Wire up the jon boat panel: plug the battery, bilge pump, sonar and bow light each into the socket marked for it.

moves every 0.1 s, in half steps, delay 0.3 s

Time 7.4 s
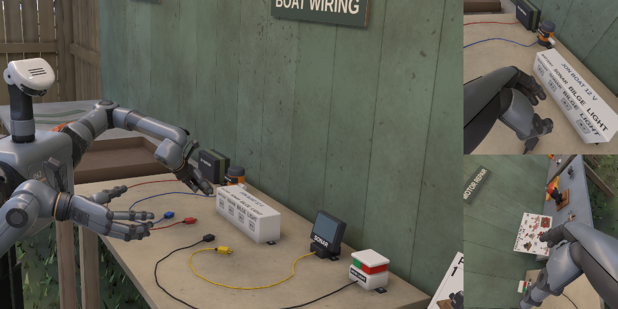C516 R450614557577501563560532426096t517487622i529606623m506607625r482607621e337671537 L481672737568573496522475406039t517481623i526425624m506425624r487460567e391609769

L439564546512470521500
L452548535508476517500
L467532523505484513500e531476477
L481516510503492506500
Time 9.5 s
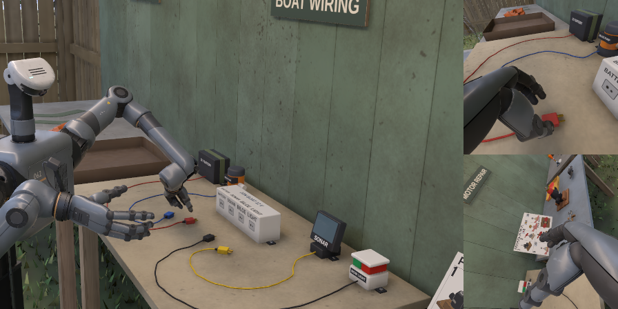C516 R450614557577501563560532426096t517487622i529606623m506607625r482607621e337671537 L462693758541587526556498417041t517482623i526425624m506424625r487460567e401598762

L500504502495500506500
L502504498495500506500
L500506498495500508500
L503506494495502506500
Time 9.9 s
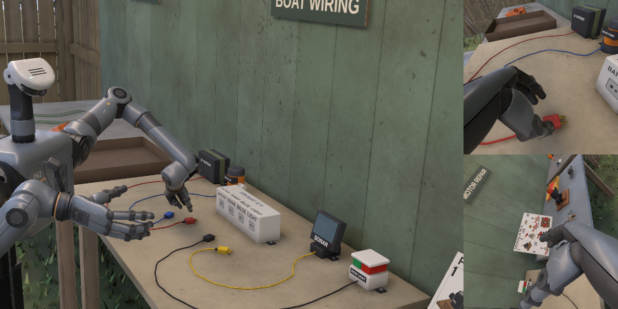C516 R450614557577501563560532426096t517487622i529606623m506607625r482607621e337671537 L462693759538589523556498417041t517482623i526425624m506424625r487460567e400599763

L503506492495502506500
L503504492495502506500e504502500
L503504492496502504500e506498499
L503502490496502504500
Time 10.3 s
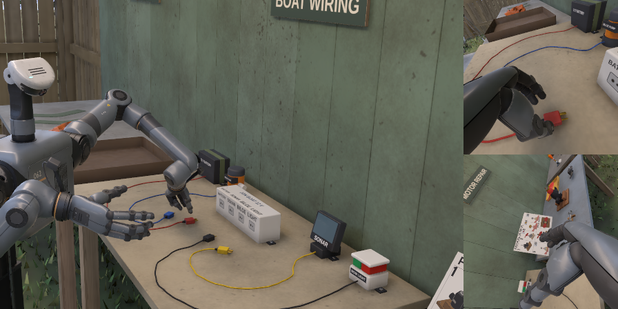C516 R450614557577501563560532426096t517487622i529606623m506607625r482607621e337671537 L462695758534592520556498417041t517482623i526425624m506424625r487460567e400602764

L501502490496502504500
L501504494498502504500
hold
L500500498498500502500
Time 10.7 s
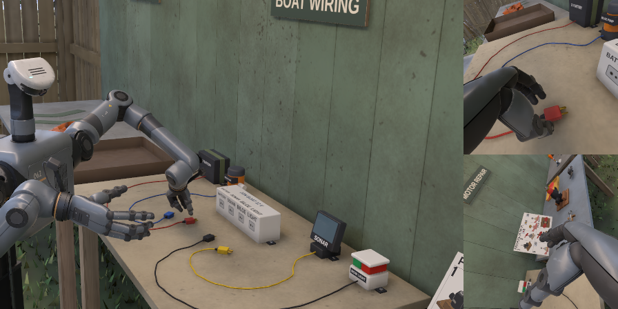C516 R450614557577501563560532426096t517487622i529606623m506607625r482607621e337671537 L463696756531594517555497416041t517482623i526425624m506424625r487460567e401602764

hold
L500500500500500500500
hold
L500500500
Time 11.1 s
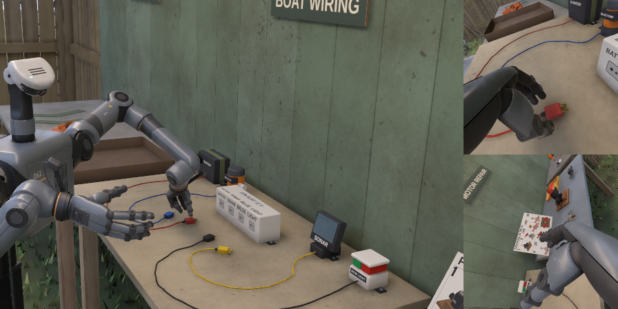C516 R450614557577501563560532426096t517487622i529606623m506607625r482607621e337671537 L463696755530594516554497416041t517482623i526425624m506424625r487460567e401602764

hold
L499508508498500504500
L500518516495500508500
L500532520493500509500
L500540518493502509500
L501540512493502509500
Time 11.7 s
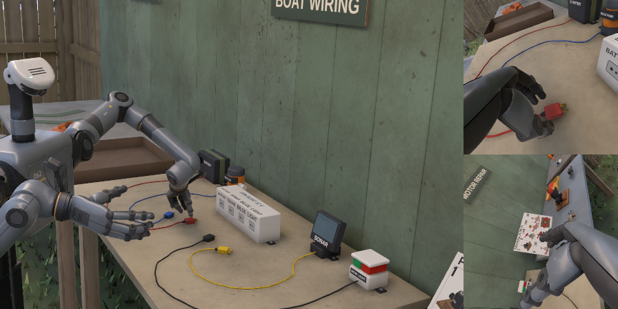C516 R450614557577501563560532426096t517487622i529606623m506607625r482607621e337671537 L463697756528595515554497416041t517482623i526425624m506424625r487460567e401603765

L501532506493500509500
L500522502495500508500
L500514500
L500514498498500502500
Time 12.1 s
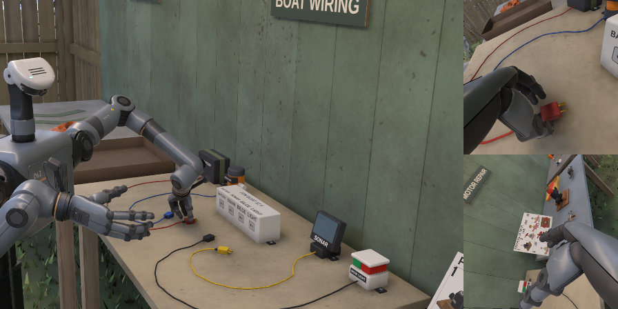C516 R450614557577501563560532426096t517487622i529606623m506607625r482607621e337671537 L463705759521597509554496416041t517482623i526425624m506424625r487460567e403609765

hold
Lm500498502
Lm500497503
Lt500498501i500501501m500499503
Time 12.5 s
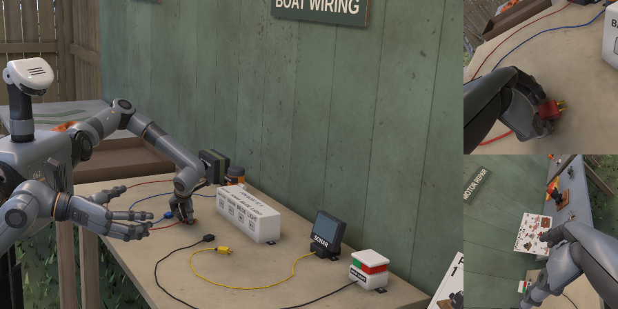C516 R450614557577501563560532426096t517487622i529606623m506607625r482607621e337671537 L463706760518598509554497416040t517482623i526425624m506426623r487460567e403610766

L500506496498502500500t500495500i500504500m500502502
L501502494t500495500m500503501
L501502494t500495500i499506500m500504501
Lt500496500m500504500
Li500504500m500504500
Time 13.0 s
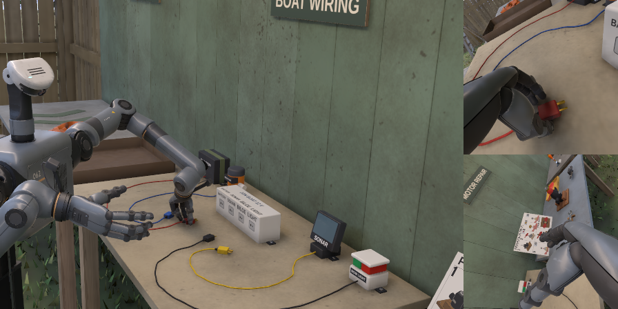C516 R450614557577501563560532426096t517487622i529606623m506607625r482607621e337671537 L463706759517598509553498415036t517479624i526427625m506426624r487460567e403610765

Lt500496500i499506500m500504500
L502502498m500504501
Lt500496500i500505500m500504501
Lt500501500i500500499m500504501
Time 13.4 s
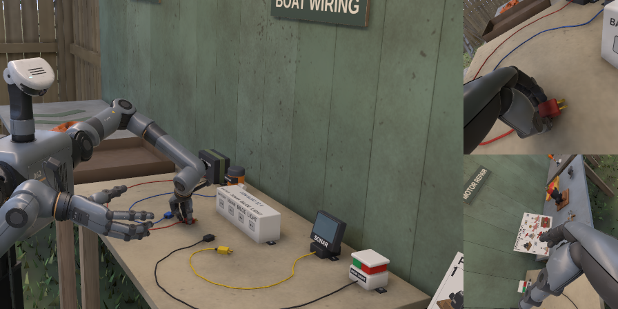C516 R450614557577501563560532426096t517487622i529606623m506607625r482607621e337671537 L463706759518598508553497415028t517475623i525432625m506430624r487460567e403610765

Lm500505500
Lm500505500
Lm500505500
Lt501493499i500501500m500502499
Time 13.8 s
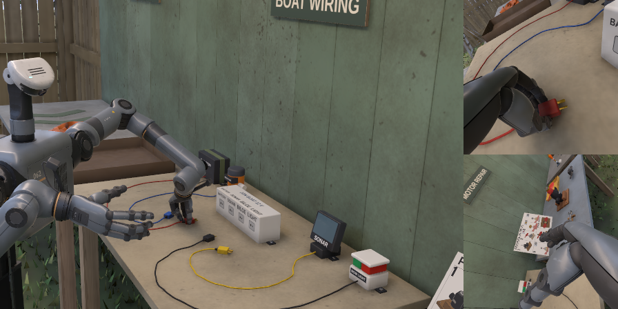C516 R450614557577501563560532426096t517487622i529606623m506607625r482607621e337671537 L463706759518598508553497416024t516475624i525434625m506434625r487460567e403610765

Lt502478494i499508498m500508496r500500498
Lt504465487i499515495m500514493r500500497
Lt505464483i498519493m500515492
Lt505464484m500515493r500500497
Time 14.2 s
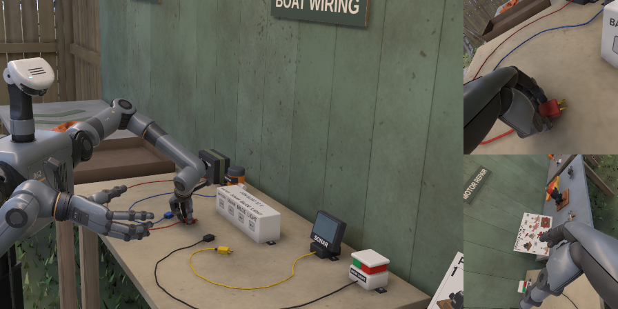C516 R450614557577501563560532426096t517487622i529606623m506607625r482607621e337671537 L463706759518598508553497415021t517474624i525434624m506438624r487460567e403610765

Lt504470488i499517495m500513495r500500497
L500490502500502500500t503475491i499515496m500511496
L502476502t504474490i499516496m500512496r500500497
L509458509500500500500t504473490
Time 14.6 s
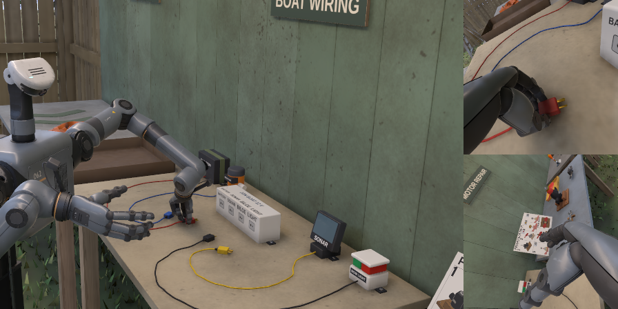C516 R450614557577501563560532426096t517487622i529606623m506607625r482607621e337671537 L463706759518598508553497415016t516469623i525434624m506439623r487460563e403610765

L520446518502498500500
L540452536504498502500t504472490i499517495m500513494r500499497
L557468552504498502500
L559488552504498502500t504470488i499518494m500514493
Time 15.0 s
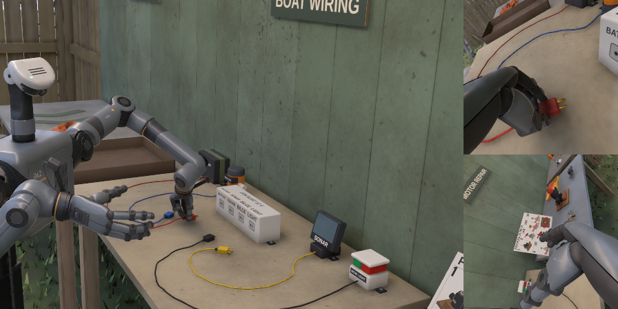C516 R450614557577501563560532426096t517487622i529606623m506607625r482607621e337671537 L464700760518598508553497415017t516470623i525434625m506439624r487460560e402605765

L552506544r500499499
L537512528504500500500t505466485i498520493m500516492
L521508514504500500500t505463483i498522492m500518491r500498499
L510504503
